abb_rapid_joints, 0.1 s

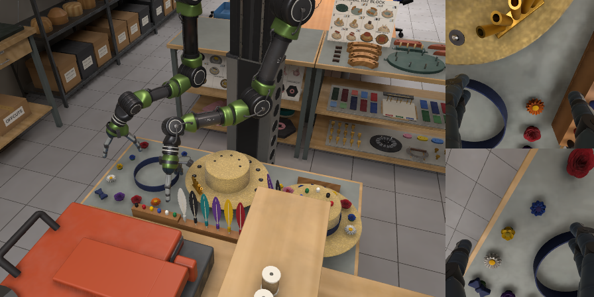R joints 11 -6 104 -20 -62 -148, 472 -334 80, 0 0 -100, -77 64 0, 126, tips 0 -75 146, 12 74 147, -12 74 147. L joints -35 13 81 -34 -72 -121, 529 -21 79, 0 0 -100, 94 34 0, 126, tips 0 75 145, 12 -74 147, -12 -74 147. Torso joints 731. Base. Camera 1324 677 1086, -67 -40 -62, -51 86 -1
T_ROB_R: MoveAbsJ [11.4,-6.1,103.7,-20.2,-62.4,-147.7], vmax, fine, tool0;
T_ROB_R: g_MoveTo 126.1;
T_ROB_R: Set_thumb [0.0,-74.9,145.6];
T_ROB_R: Set_index [11.5,73.6,146.7];
T_ROB_R: Set_middle [-11.5,73.7,146.7];
T_ROB_L: MoveAbsJ [-35.0,12.8,81.3,-33.9,-71.8,-120.5], vmax, fine, tool0;
T_ROB_L: g_MoveTo 126.1;
T_ROB_L: Set_thumb [0.0,75.2,145.4];
T_ROB_L: Set_index [11.5,-74.1,146.5];
T_ROB_L: Set_middle [-11.5,-74.1,146.5];
Set_torso [730.8];
Set_base [0.0,0.0,0.0];

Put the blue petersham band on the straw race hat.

T_ROB_R: MoveAbsJ [11.3,-5.7,102.9,-20.3,-62.2,-147.5], vmax, fine, tool0;
T_ROB_R: Set_middle [-11.5,73.6,146.8];
T_ROB_L: MoveAbsJ [-34.7,13.2,80.7,-33.9,-71.5,-120.6], vmax, fine, tool0;
Set_base [0.1,0.0,0.0];
